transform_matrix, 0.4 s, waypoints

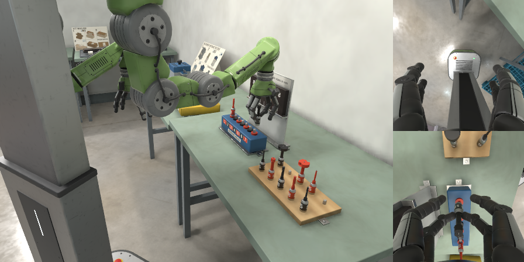R 542 -368 160, -1 -1 -100, -78 62 0, 45, tips 18 -31 147, 18 30 147, -18 12 142, -18 -13 142. L 307 83 167, 0 0 -100, 0 -100 0, 126, tips 18 74 147, 18 -74 147, -18 -74 147, -18 74 147. Base. Camera -438 -663 588, 77 46 -44, 52 -86 0
right matrix: -0.624 -0.781 -0.008 0.542 -0.781 0.624 -0.006 -0.368 0.010 0.003 -1.000 0.160; gripper: 0.045; thumb: 0.018 -0.031 0.147; index: 0.018 0.030 0.147; middle: -0.018 0.012 0.142; ring: -0.018 -0.013 0.142
left matrix: 1.000 0.000 -0.001 0.307 0.000 -1.000 0.002 0.083 -0.001 -0.002 -1.000 0.167; gripper: 0.126; thumb: 0.018 0.074 0.147; index: 0.018 -0.074 0.147; middle: -0.018 -0.074 0.147; ring: -0.018 0.074 0.147
base: 0.000 0.000 0.000

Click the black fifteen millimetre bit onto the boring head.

right matrix: -0.624 -0.782 -0.002 0.601 -0.782 0.624 -0.002 -0.288 0.003 0.000 -1.000 0.160; middle: -0.018 -0.001 0.135; ring: -0.018 0.001 0.136
left matrix: 1.000 0.000 -0.002 0.307 0.000 -1.000 0.001 0.083 -0.002 -0.001 -1.000 0.167
